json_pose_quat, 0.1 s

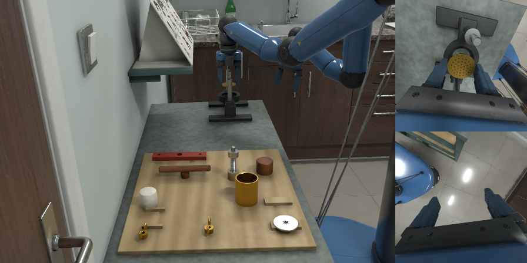R 307 -412 852, 15 1 -99, 72 -69 10, 94. L 537 -183 934, 0 0 -100, -98 -18 0, 56. Base. Camera 340 1360 1408, 19 -89 -40, -98 -19 -4
{"right": {"position": [0.307, -0.412, 0.852], "rotation": [0.025, 0.916, 0.394, 0.074], "gripper": 0.094}, "left": {"position": [0.537, -0.183, 0.934], "rotation": [0.001, -0.769, 0.639, 0.002], "gripper": 0.056}, "base": [0.000, 0.000, 0.000]}

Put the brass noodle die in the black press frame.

{"right": {"position": [0.306, -0.412, 0.851]}, "left": {"position": [0.537, -0.183, 0.932], "gripper": 0.049}}
